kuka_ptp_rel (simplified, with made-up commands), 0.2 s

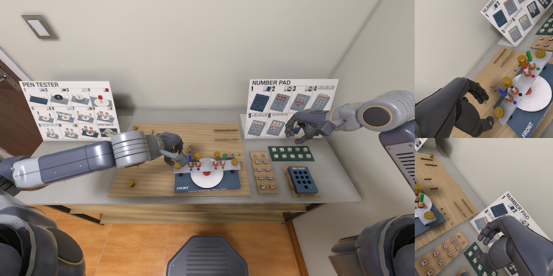R joints 81 72 -71 114 77 -78 5, 439 -293 261, 0 0 -100, 93 38 0, 18, tips 15 30 124, 24 64 125, 6 63 126, -10 41 66, -22 39 59. L joints 53 75 -95 129 42 -77 61, 404 116 195, 2 2 -100, -96 29 -1, 34, tips 15 -22 124, 24 -71 126, 7 -71 125, -10 -40 66, -21 -39 60. Torso joints 622. Base. Head 0 52. Camera 109 0 677, 62 0 -79, 0 -100 0

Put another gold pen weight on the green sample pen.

R: PTP_REL {A1 -0.15, A2 0.27, A3 0.28, A4 -0.08, A5 0.26, A6 -0.17, A7 0.11}
R: GRIP(17.7)
L: PTP_REL {A1 13.63, A2 -0.67, A3 -7.10, A4 0.57, A5 -0.82, A6 10.61, A7 -8.57}
L: GRIP(34.0)
SET_torso({t1 -1.9})
